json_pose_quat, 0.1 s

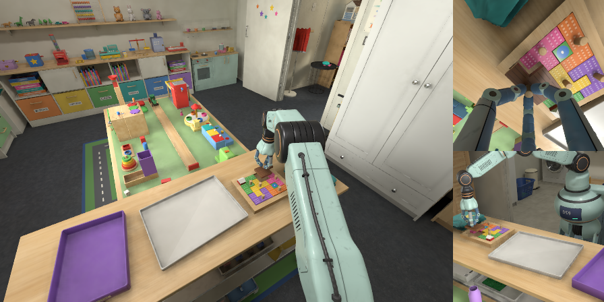R 544 -373 90, 1 0 -100, -28 96 0, 10, tips 0 -13 146, 12 6 146, -11 6 146. Base. Camera 44 164 750, 66 -42 -63, -54 -84 0
{"arm": {"position": [0.544, -0.373, 0.090], "rotation": [0.004, -0.141, 0.990, -0.001], "gripper": 0.010, "thumb": [0.000, -0.013, 0.146], "index": [0.012, 0.006, 0.146], "middle": [-0.011, 0.006, 0.146]}, "base": [0.000, 0.000, 0.000]}

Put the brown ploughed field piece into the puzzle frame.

{"arm": {"position": [0.546, -0.373, 0.075], "rotation": [-0.002, -0.146, 0.989, 0.010], "gripper": 0.000, "thumb": [0.000, -0.006, 0.143], "index": [0.001, 0.000, 0.140], "middle": [0.000, 0.000, 0.140]}}
